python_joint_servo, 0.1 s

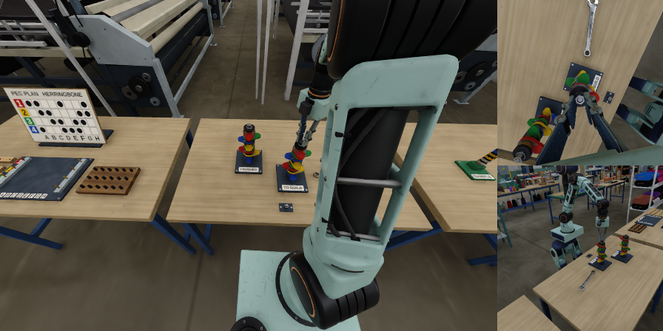R joints -20 20 -32 102 12 62 40, 487 -45 1099, -1 0 -100, -82 -57 0, 18. Torso joints 412. Base. Camera -5 139 1542, 62 3 -78, 5 -100 0
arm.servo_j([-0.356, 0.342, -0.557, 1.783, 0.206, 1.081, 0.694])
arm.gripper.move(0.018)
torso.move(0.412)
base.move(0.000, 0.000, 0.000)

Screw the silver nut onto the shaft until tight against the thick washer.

arm.servo_j([-0.458, 0.368, -0.689, 1.786, 0.259, 1.085, 1.154])
arm.gripper.move(0.013)
